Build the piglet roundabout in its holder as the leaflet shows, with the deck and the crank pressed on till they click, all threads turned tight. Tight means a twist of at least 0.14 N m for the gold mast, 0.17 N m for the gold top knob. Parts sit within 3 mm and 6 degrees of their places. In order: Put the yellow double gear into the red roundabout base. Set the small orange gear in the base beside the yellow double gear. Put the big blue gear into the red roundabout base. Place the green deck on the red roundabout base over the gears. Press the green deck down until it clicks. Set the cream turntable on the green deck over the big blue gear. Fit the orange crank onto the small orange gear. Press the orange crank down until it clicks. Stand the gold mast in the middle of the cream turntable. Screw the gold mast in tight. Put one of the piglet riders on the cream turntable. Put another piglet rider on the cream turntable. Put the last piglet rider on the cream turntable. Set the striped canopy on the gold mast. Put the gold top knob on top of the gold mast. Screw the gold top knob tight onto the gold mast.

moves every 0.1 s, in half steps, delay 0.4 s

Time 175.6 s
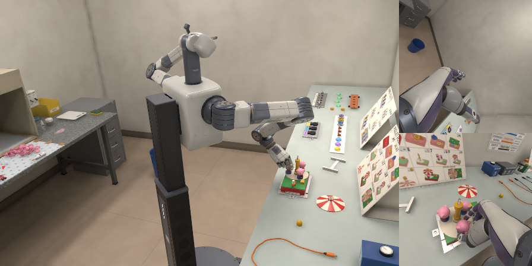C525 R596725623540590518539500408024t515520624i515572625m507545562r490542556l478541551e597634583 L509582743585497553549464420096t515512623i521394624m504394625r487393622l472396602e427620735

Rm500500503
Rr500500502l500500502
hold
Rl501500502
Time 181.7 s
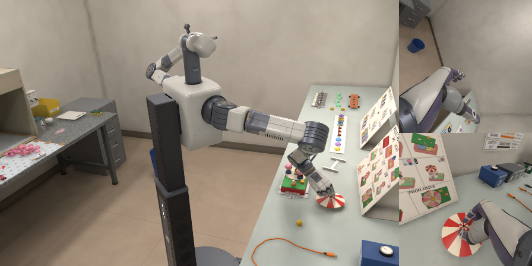C525 R631731570548587514528500404009t515529624i515562625m507544564r490541557l478541552e594639528 L509582743585497553549464420096t515512623i521394624m504394625r487393622l472396602e427620735

R471384559500516500500
R463402575500516500500
R453434595500516500500e528462603
R443466613500516500500e529448644
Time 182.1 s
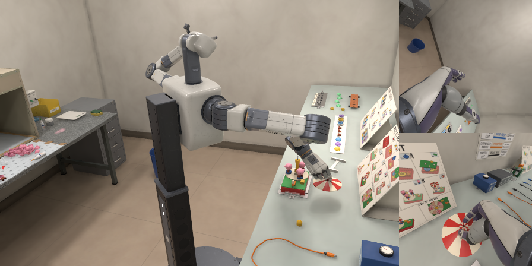C525 R628711576549587511521500402010t515529624i515562625m507545563r490542556l478541551e595630527 L509582743585497553549464420096t515512623i521394624m504394625r487393622l472396602e427620735

R439490621499516502500e519442670
R437498625499514502500e504454669
R442500614500514500500e490460653
R451502594500512500500e483484627
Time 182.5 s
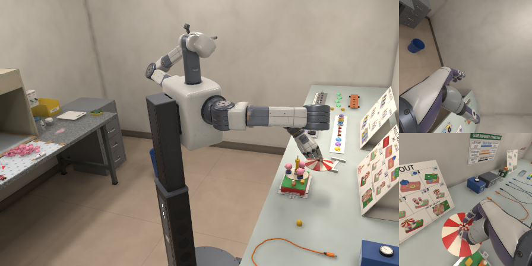C525 R621695590550586506511500401010t515529624i515562625m507545563r490543556l478541551e598623537 L509581743585497553549464420096t515512623i521394624m504394625r487393622l472396602e427620735

R466510566500508500500e486500583
R479518536
R492522516
R497514505
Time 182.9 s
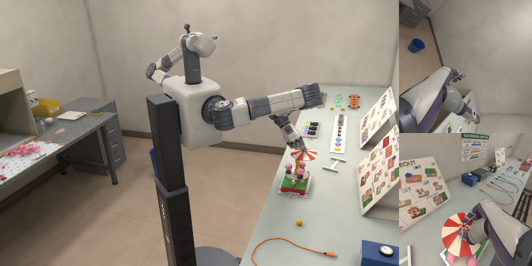C525 R610694613550586501502500400010t515529624i515562625m507545563r490543556l478541551e600614568 L509582743585497553549464420096t515512623i521394624m504394625r487393622l472396602e427620735

R499508502
R499502502
R499502502
R500500500500502500500
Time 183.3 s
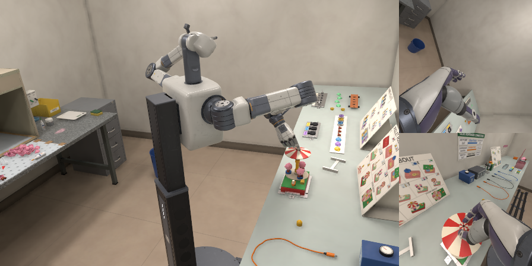C525 R606697619550586499499500400010t515529624i515562625m507545563r490543556l478541551e598615580 L509582743585497553549464420096t515512623i521394624m504394625r487393622l472396602e427620735

hold
hold
R500500500
hold
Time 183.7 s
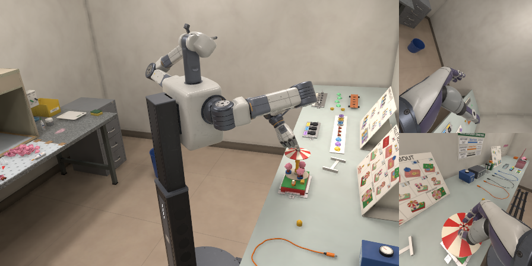C525 R606698620550587499499500400010t515529624i515562625m507545563r490543556l478541551e598616580 L509582743585497553549464420096t515512623i521394624m504394625r487393622l472396602e427620735

hold
R500506500500496500500
R503514499499492502500
R503518499499492502500
R501518498
R500522500
R500526500
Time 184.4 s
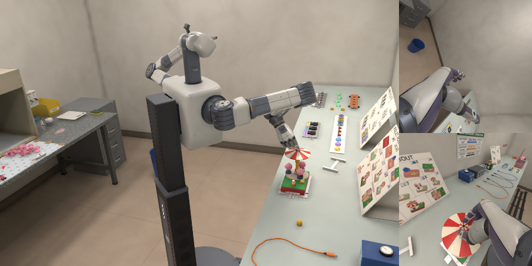C525 R606698620550587499499500400010t515529624i515562625m507545563r490543556l478541551e598616580 L509582743585497553549464420096t515512623i521394624m504394625r487393622l472396602e427620735

R499532502
R500534500
R500536500
R500532500
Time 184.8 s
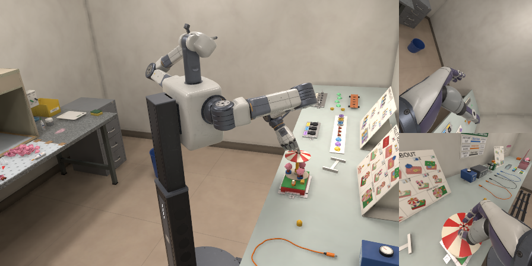C525 R606702619549587501503499400010t515529624i515562625m507545563r490543556l478541551e598618581 L509582743585497553549464420096t515512623i521394624m504394625r487393622l472396602e427620735

R500520500
Rt500510498i501491498
Rt500503499i501497499
Rt500499500i500501500
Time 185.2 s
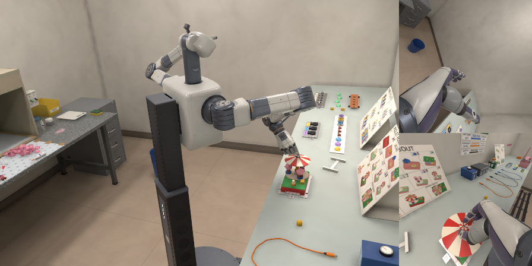C525 R606708620549587501503499400010t515529624i515562625m507545563r490543556l478541551e598622582 L509582743585497553549464420096t515512623i521394624m504394625r487393622l472396602e427620735

Rt500497500i500503500
R500502500t500495500i500505500
Rt500494500i500507500m500500502r500498504l500500503
Rt500498500i500504500m500498507l500499503
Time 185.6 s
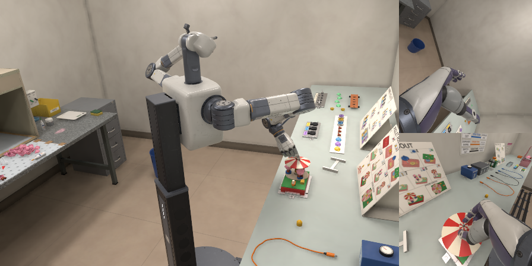C525 R606710620550587501503499400011t515528624i516563626m507545563r490543556l478541551e598624583 L509582743585497553549464420096t515512623i521394624m504394625r487393622l472396602e427620735

Rm499499509r500498507l501498506
Rr500500504l501499503
Rm500500504r500500504l500500503
Rm500500502l500500502
